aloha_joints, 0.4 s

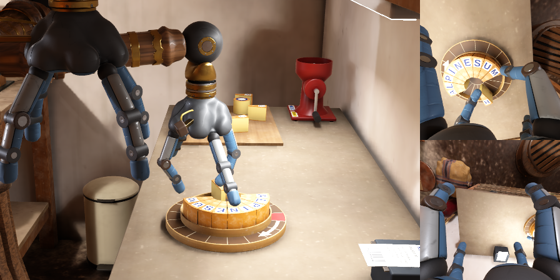R joints 38 106 -84 83 106 -98 -43, 757 -201 310, 0 0 -100, 0 100 0, 195, tips 0 -110 179, 109 0 179, 0 109 179, -109 0 179. L joints -58 86 88 114 -87 -93 10, 622 198 104, 0 0 -100, -40 -92 0, 68, tips 0 44 179, 146 0 158, 0 -44 179, -146 0 158. Torso joints 272. Base. Camera 1370 -680 573, -60 73 -31, 77 64 1
[-1.015, 1.496, 1.539, 1.992, -1.510, -1.632, 0.182, 0.35, 0.000, 0.044, 0.179, 0.146, 0.000, 0.158, 0.000, -0.044, 0.179, -0.146, 0.000, 0.158, 0.659, 1.857, -1.466, 1.447, 1.843, -1.704, -0.749, 1.00, 0.000, -0.110, 0.179, 0.109, 0.000, 0.179, 0.000, 0.109, 0.179, -0.109, 0.000, 0.179, 0.272, 0.000, 0.000, 0.000]

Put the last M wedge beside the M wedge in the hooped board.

[-0.944, 1.498, 1.539, 2.150, -1.530, -1.642, -0.088, 0.35, 0.000, 0.043, 0.179, 0.145, 0.000, 0.158, 0.000, -0.044, 0.179, -0.145, 0.000, 0.158, 0.659, 1.857, -1.466, 1.447, 1.842, -1.704, -0.749, 1.00, 0.000, -0.110, 0.179, 0.109, 0.000, 0.179, 0.000, 0.109, 0.179, -0.109, 0.000, 0.179, 0.273, 0.000, 0.000, 0.000]
